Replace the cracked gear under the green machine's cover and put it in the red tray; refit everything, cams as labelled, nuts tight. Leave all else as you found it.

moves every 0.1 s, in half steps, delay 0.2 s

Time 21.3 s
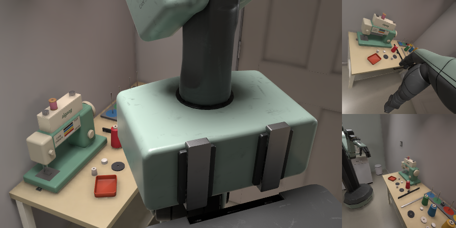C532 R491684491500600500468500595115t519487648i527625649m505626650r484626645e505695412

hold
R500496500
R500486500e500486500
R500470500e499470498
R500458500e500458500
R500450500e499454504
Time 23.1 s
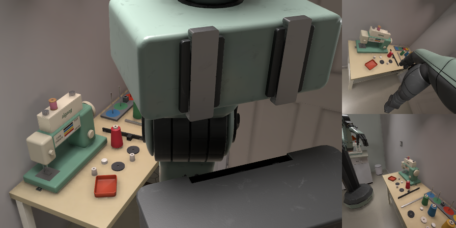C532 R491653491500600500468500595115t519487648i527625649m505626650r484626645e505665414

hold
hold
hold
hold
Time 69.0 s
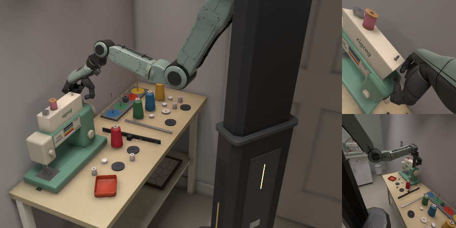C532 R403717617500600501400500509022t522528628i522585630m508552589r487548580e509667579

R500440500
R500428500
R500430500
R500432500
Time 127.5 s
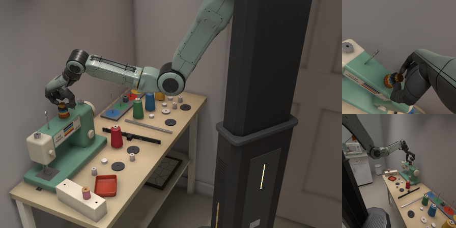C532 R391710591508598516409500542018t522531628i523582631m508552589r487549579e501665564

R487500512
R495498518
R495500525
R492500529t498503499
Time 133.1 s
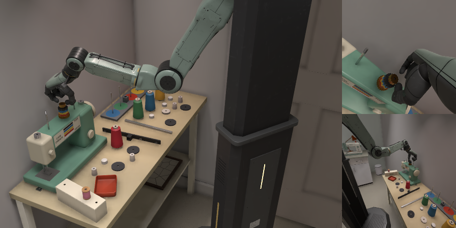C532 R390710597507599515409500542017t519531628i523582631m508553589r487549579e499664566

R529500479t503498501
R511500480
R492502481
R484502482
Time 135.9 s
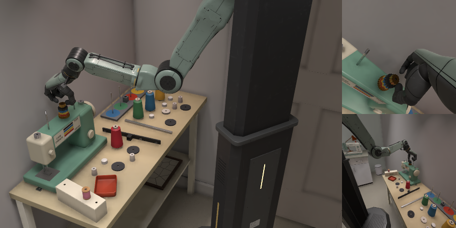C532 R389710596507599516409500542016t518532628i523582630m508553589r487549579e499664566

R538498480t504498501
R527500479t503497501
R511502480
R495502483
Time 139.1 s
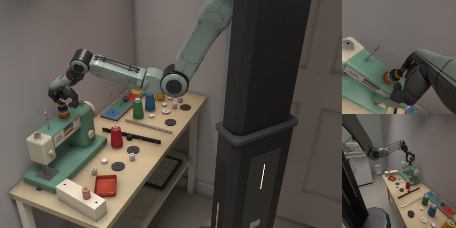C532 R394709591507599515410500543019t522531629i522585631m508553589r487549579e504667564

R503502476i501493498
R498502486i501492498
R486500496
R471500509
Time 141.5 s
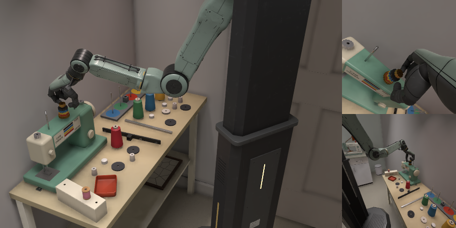C532 R394709591507599515410500543019t522531629i522585631m508553589r487549579e504667564

R503502476i501493498
R498500486i501492498
R486500496i501494498
R471500509
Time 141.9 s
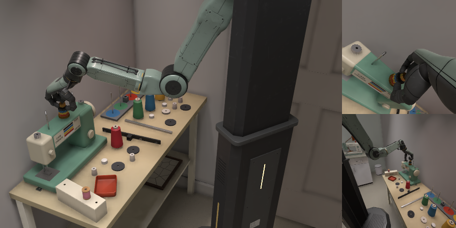C532 R393709585507599516409500542018t522530629i523583631m508553589r487549579e503666562

R464500519i500501500
R473500523i499503501
R487500520
R498498513i499502501
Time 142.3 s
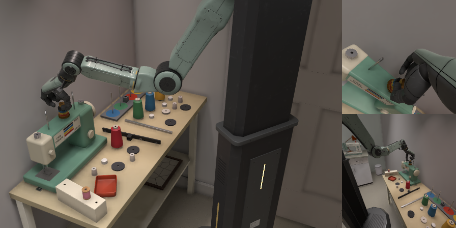C532 R387709588508599516409500542016t522531629i524579629m508553589r487549579e498664563

Rt498501499
R500500506t497501499i500501500
Rt496502499
R500500506t495502499
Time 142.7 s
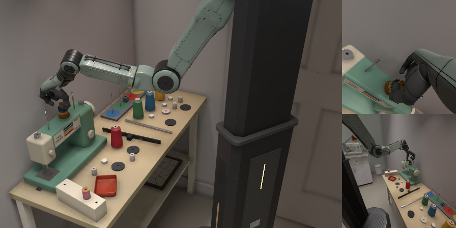C532 R386709589507599516409500542019t525529629i523582631m508553589r487549579e496663564

R507498510
R515498516t494503499
R515500523
R509500529
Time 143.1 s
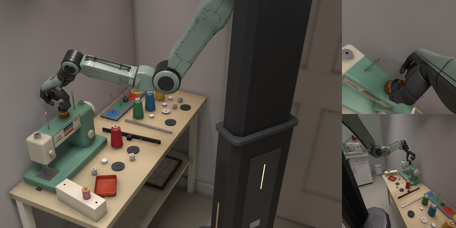C532 R387709590507599516409500542019t525529629i523582630m508553589r487549579e497663564

R499500532t494504498
R494500529t496505497
R501500516
R516498504t501504498
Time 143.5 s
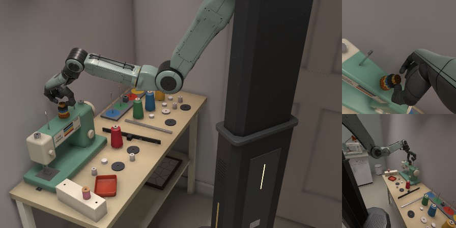C532 R390709595507599516409500542019t518529629i523582630m508553589r487549579e499664565

R533498490t503500500
R540498480t504498501
R529500477t504497502
R509500481
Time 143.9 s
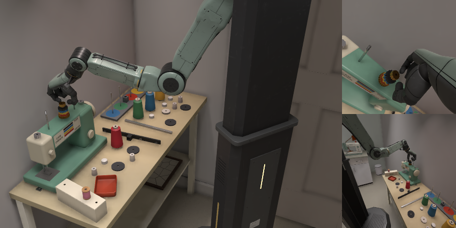C532 R394709595507599516409500542015t519533627i523582630m508553589r487549579e502666566

R493502483t501499501
R486502481i501496499
R487500477
R492500473i501495499
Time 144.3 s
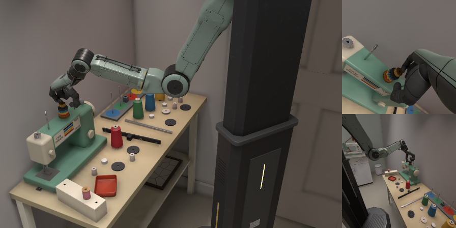C532 R395709592507599515410500543019t522531629i522585631m508553589r487549579e505667564

R501500475i501494499
R506500479i501493498
R498500488
R485500498
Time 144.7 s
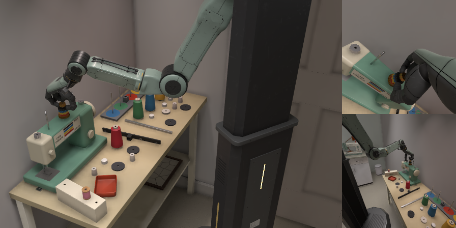C532 R393709586507599516409500542019t522530629i523583631m508553589r487549579e503666562

R470500511
R462502520i499502501
R473500521i499503501
R490498522
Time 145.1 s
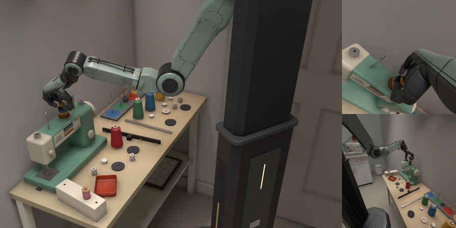C532 R389709587507599516409500542016t522530629i524579629m508553589r487549579e500665562

R507500517
R515500516t497501500
R513500523
R506502527t496502499
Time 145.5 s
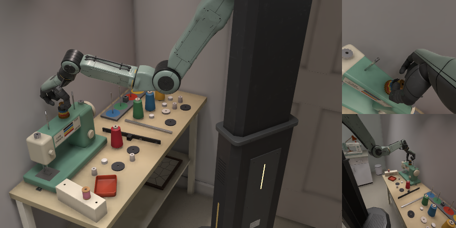C532 R387709590507599516409500542019t525529629i523582630m508553589r487549579e497663564

R498502528t496503498
R493500525t497504498
R500500515t500504498
R515498502
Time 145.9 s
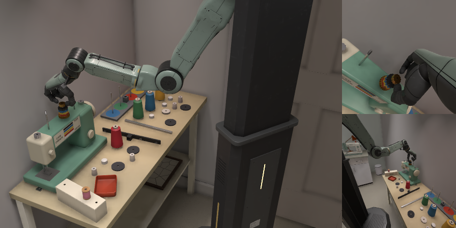C532 R390709595507599516409500542019t520529629i523582630m508553589r487549579e499664565

R532498488t501502499
R540498480t502499500
R529500479t502498501
R511502480
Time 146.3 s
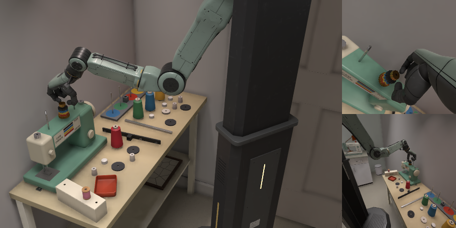C532 R394709595507599515409500542016t521533628i523582630m508553589r487549579e502665566

R493502483
R483502484
R478502488i501496499
R477500494i501495499
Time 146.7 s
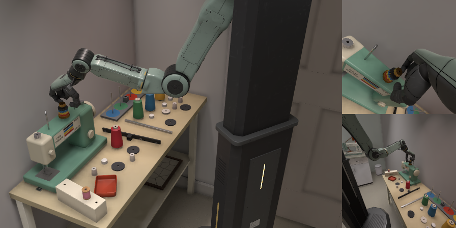C532 R395709592507599515410500543019t522531629i522585631m508553589r487549579e505667564

hold
R495498504i500500499
R499500504i500501500
hold
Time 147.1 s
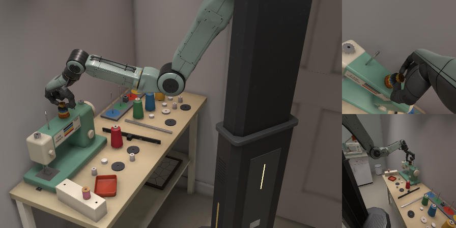C532 R391709590507598516409500542017t522530629i523581630m508553589r487549579e501665564

hold
R500500500
hold
R498502501
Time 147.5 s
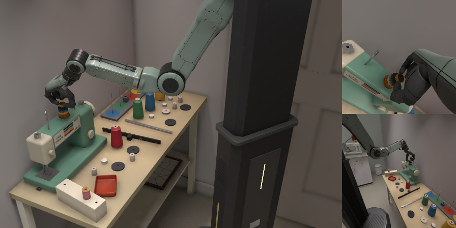C532 R391709591507599516409500542018t522530629i523582630m508553589r487549579e501665564

hold
R499500498
hold
hold
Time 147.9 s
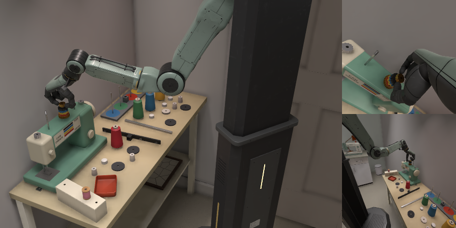C532 R391710591507599516409500542018t522530629i523582630m508553589r487549579e501665564

R502500501483500507500
R503500503467500514500t500502500i500498500
R502498506476500511500t500505500i500495500
R501498504
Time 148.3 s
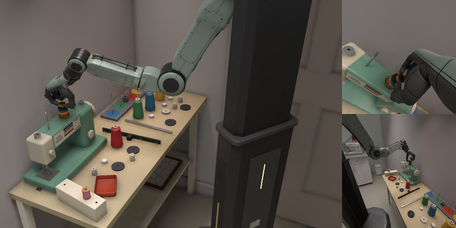C532 R391710590504600507409500542018t522530629i523582630m508553589r487549579e502665565

Ri501495500
Rt500502500i501496500
Rt500499499i500498499
Rt501504497i501495497m500500497r500500497
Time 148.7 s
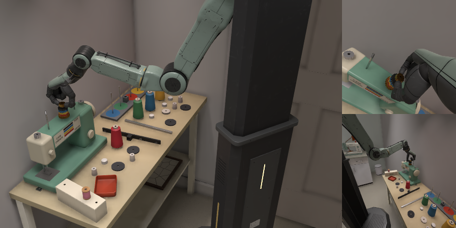C532 R391709590500600500409500542011t522535629i524577631m508553589r487549579e504666567

Rt501509496i501491495m500500496r500500496
R500500500500498500500t501510496
R500500500500482500500t501510497i502489496m500500496r500500497
R500500500500464500500t501510497m500500496r500500497
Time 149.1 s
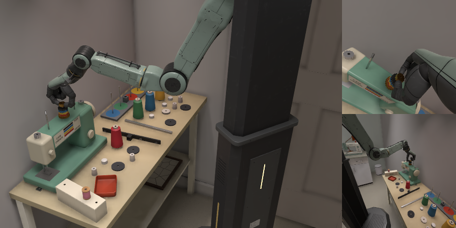C532 R391709590500600500409500542009t523536627i524575629m508553586r487549576e504666567

R500498500498456501500m500500496r500500497
R498498501498458501500m500500496r500501497
R498496501500474500500m500500496r500501497
R500492500
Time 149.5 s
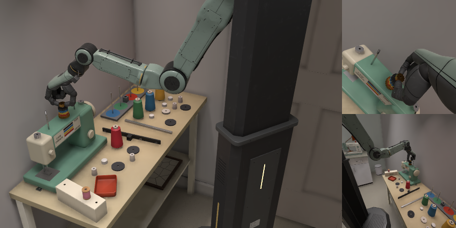C532 R391709590500600500401500516009t522536628i524575630m508553582r487549573e504666569

R502490499m500500497r500501497
R502490499
R500494500m500501498r500501498
hold
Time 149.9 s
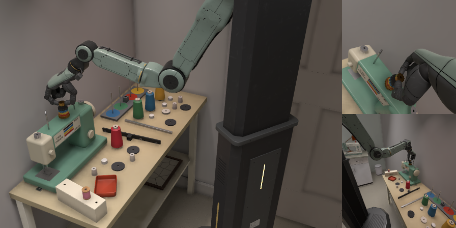C532 R391708590500600500400500509009t522536628i524575630m508553578r487550569e503665571

R500498500m500501499r500501499
hold
hold
hold
R501500502
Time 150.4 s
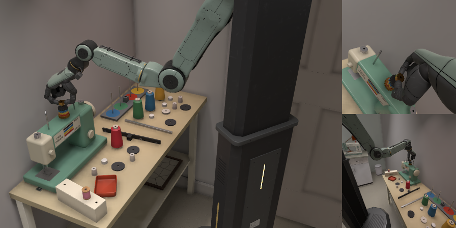C532 R391707590500600500400500509009t522536628i524575630m508554576r487551568e503665571

hold
hold
hold
R500484500
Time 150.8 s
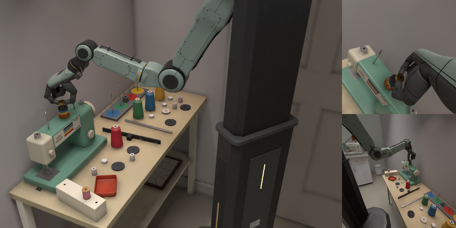C532 R391707591500600500400500509009t522536628i524575630m508554576r487551568e503665571

R500470500
R500462500
R503462503
R509466516
R515478531
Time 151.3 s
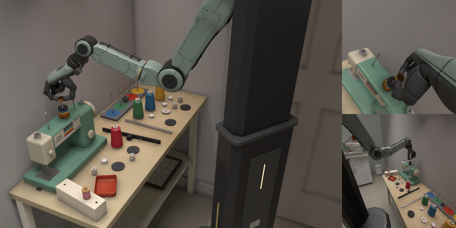C532 R391702591500600500400500509009t522536628i524575630m508554576r487551568e502665571

R521490548
R527498557
R529502562
R529502562t502511496
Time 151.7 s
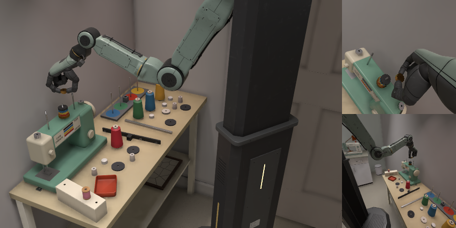C532 R394697597500600500400500509009t522536628i524575630m508554576r487551568e502665573

R529502562
R528506558
R518524540
R508540521
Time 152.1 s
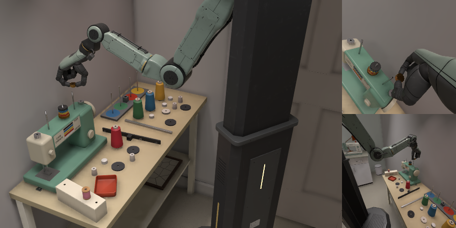C532 R400697611500600500400500509009t523536628i524575630m508554576r487551568e505665578

R504550507
R501554502
R500556500
R502554499
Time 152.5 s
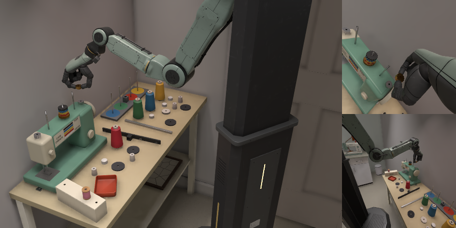C532 R403705617500600500400500509009t523536628i524575630m508554576r487551568e508666580

R502544499
R500530500
R499516498
hold
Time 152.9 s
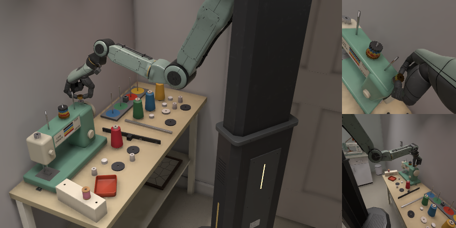C532 R403717617501600500400501509009t523536628i524575630m508554576r487551568e509667579

hold
hold
Rt502508497i501492497
Rt500503499i500497499
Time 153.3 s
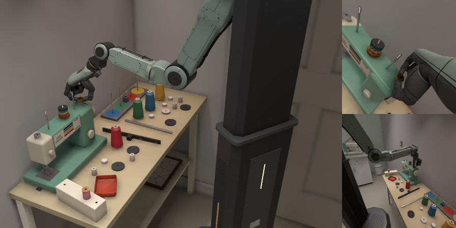C532 R403719617500600500400500509009t523536628i524575630m508554576r487551568e509667579

Rt500499500i500501500
hold
Rt500499500
Rt500499500i500500499
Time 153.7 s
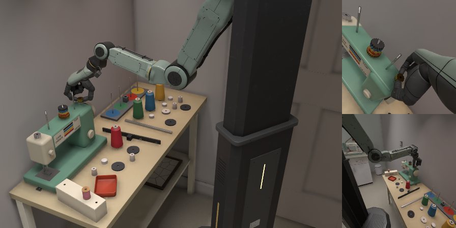C532 R403719617500600500400500509011t523535629i524576631m508554576r487551568e509667579

Rt500496500i500502499
Rt500492500i499508500m500499504r500499503
Rt500492500i499509500m500500507r500498507
Rt500497500i499506500m500500507r500497508
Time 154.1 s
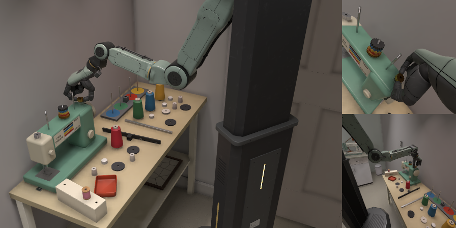C532 R403719617500600500400500509014t523532629i524578630m508554576r487551568e509667579

R500498500t499500500m500500507r500498508
R500488500t499502500m500499506r500499505
R500478500m500499506r500500503
R500474500r500500502
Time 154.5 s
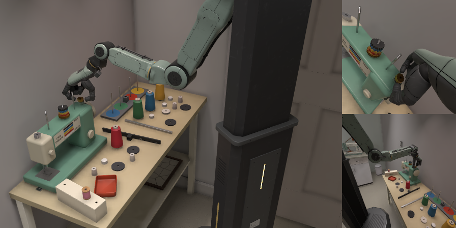C532 R403718617500600500400500509023t522527629i523585630m508553585r487548577e509667579

R500474500
R501484502
hold
R500500500
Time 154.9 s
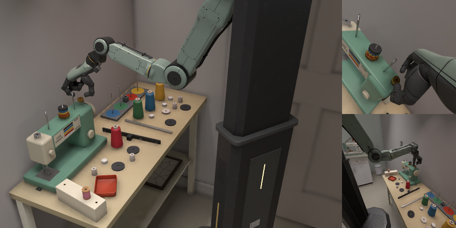C532 R403713617500600500400500509021t522528629i523585630m508552589r487548580e509667579

hold
R500496500
R500482500
R500464500
R500452500
